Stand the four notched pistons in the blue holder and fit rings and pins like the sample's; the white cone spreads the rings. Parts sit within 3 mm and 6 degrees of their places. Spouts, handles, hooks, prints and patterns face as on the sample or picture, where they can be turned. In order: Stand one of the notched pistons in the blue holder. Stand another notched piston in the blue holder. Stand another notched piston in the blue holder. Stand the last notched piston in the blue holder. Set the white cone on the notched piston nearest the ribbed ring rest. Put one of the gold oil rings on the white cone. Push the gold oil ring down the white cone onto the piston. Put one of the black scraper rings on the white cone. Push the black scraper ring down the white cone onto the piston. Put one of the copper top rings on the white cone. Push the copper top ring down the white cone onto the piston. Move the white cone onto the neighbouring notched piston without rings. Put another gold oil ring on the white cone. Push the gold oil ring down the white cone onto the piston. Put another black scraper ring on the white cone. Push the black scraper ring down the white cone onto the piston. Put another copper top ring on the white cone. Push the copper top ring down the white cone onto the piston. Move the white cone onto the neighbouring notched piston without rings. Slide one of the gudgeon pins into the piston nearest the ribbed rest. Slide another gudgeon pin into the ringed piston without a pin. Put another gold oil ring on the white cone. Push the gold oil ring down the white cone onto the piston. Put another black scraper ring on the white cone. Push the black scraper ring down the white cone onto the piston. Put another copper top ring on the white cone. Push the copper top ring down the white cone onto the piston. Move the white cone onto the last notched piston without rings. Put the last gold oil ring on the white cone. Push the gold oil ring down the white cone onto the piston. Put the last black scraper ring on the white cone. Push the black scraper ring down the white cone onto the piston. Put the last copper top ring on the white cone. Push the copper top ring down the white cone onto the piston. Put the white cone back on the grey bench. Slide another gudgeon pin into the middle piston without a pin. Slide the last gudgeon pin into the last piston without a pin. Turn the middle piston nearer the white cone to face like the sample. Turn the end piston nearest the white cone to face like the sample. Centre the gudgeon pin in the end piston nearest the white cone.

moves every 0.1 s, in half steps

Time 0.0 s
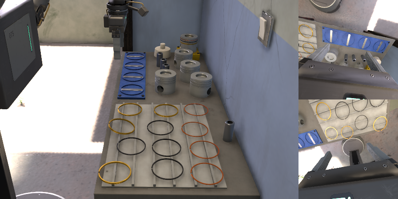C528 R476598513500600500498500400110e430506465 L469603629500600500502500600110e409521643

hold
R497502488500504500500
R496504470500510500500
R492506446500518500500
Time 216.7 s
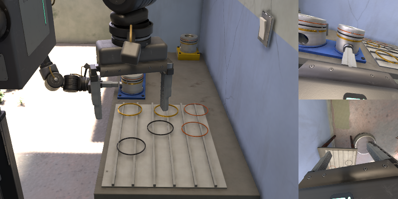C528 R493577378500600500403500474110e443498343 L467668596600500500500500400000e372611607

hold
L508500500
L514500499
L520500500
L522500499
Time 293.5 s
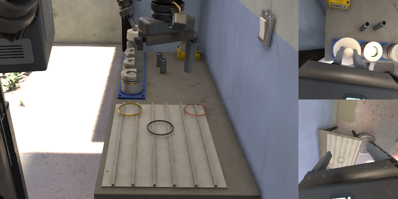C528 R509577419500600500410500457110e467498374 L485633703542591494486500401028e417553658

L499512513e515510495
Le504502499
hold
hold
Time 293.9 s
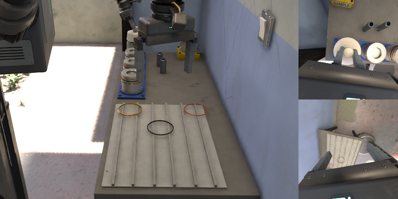C528 R509577418500600500410500457110e466498375 L485635705542591495489500401028e420554658

hold
hold
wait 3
L498504498
L498512498
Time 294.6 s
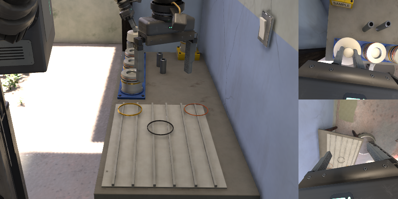C528 R509577418500600500410500457110e466498375 L485636705542591495489500401028e420555658

L498516498
L498514498
L499510496
hold
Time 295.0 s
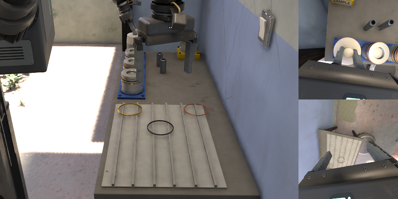C528 R509577418500600500410500457110e466498375 L484639705542591495489500401028e420556658

hold
L500498498
L500500498500500500522
hold
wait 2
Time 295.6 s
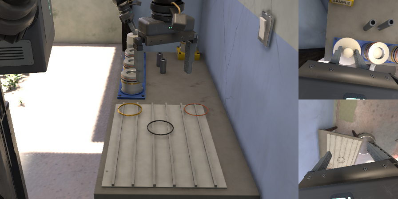C528 R509577418500600500410500457110e466498375 L485639704542591495489500401045e420556658

hold
hold
L500488500
L500468498
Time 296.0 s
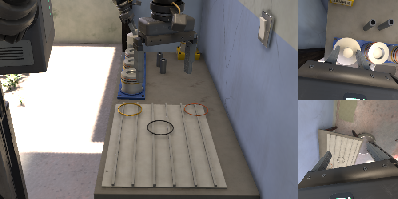C528 R509577418500600500410500457110e466498375 L485639704542591495489500401050e420556658

L501444485500504500500
L498424464500508500500
L498430433498512498540
L496460407497518497540
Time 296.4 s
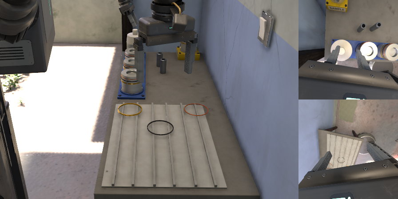C528 R509577418500600500410500457110e466498375 L485625697542590493484500401050e411549660

L498490390497522497540
L500510385497524497540
L499520384495524497540
L499524382496524499529
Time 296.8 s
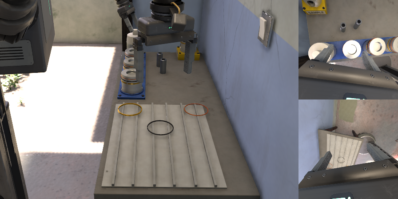C528 R509577418500600500410500457110e466498375 L485626674542589485468499405096e399550661

L499524382495524497500
L497524384495524497500
L497524382495524497500e500500502
L499522384497524497500
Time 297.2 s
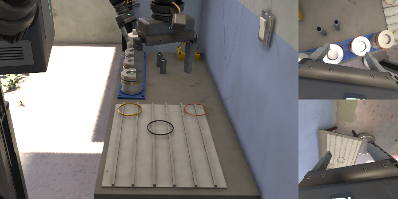C528 R509577418500600500410500457110e467498375 L484631649541588476452498412110e397551661

L499522384497524497500
L495524384495526497500
L497522384495526497500
L497522384497524497500
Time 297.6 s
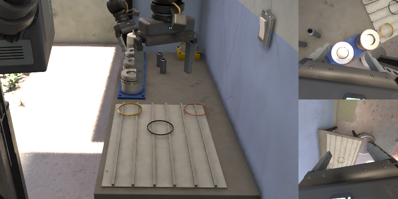C528 R509577418500600500410500457110e467498375 L484635624537587467437498423110e402552661

L496520386497524497500e548510494
L496522386496524499500e556506492
L498522386495524497500
L498522388497524497500
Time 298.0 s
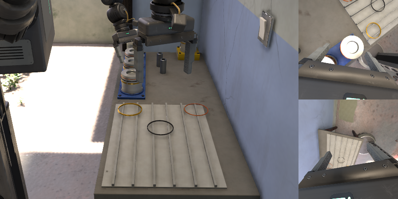C528 R509577418500600500410500457110e467498375 L484640600533585459424498435110e414555659

L496520386497524497500
L496520388497524497500
L496520386497524497500
L496522386498522498500e587528458
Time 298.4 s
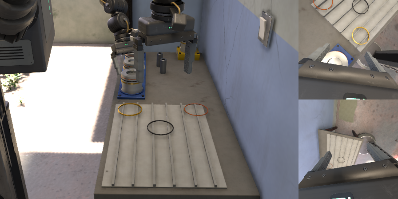C528 R509577418500600500410500457110e467498375 L484644579528584453415499447110e430561654

L496524386498522498500e588530452
L496524390497522497500e583532447
L497538400497520497500
L497560423498516498500
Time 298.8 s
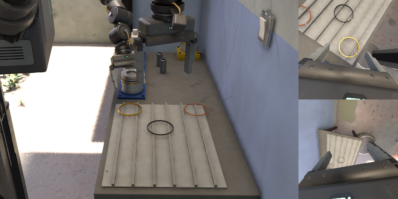C528 R509577418500600500410500457110e467498375 L483651552520583447407500464110e448568643

L498568451498510498500
L497556478
L499534496
L498516500500500500500
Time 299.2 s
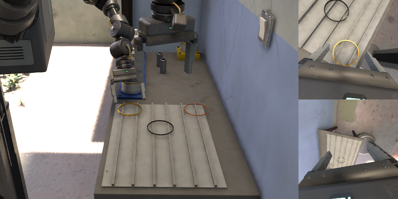C528 R509577418500600500410500457110e467498375 L483662546518582446405500468110e451578637

hold
hold
hold
hold
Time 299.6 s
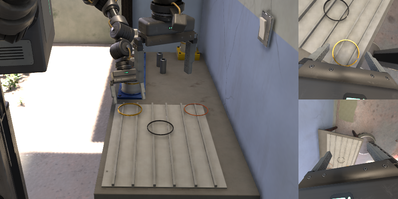C528 R509577418500600500410500457110e467498375 L483663546518582446405500468110e451578637

L500500502
L501500504
hold
hold
hold
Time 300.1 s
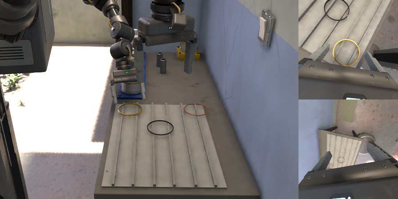C528 R509577418500600500410500457110e467498375 L483663546518582446405500468110e451578637

L500512498
L500526498
L500534498
L502536500
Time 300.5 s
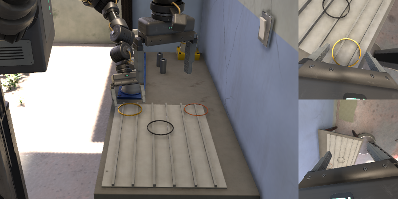C528 R509577418500600500410500457110e466498375 L483668546518582446405500468110e451581636

L500532500
L500524500
L500514500
hold
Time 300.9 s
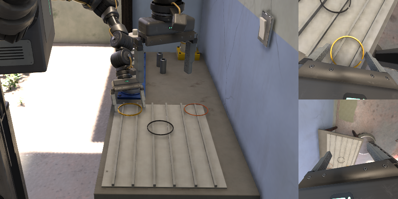C528 R509577418500600500410500457110e466498375 L483673546518582446405500468110e451585634

hold
L500498500500500500489
hold
L500500500
hold
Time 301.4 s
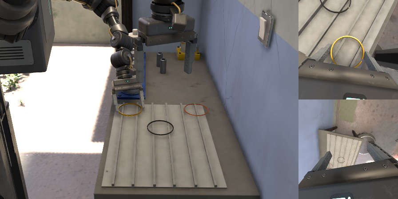C528 R509577418500600500410500457110e467498375 L483673546518582446405500468100e451585634

hold
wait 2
L500480500
L498456502
L500428510e503448522
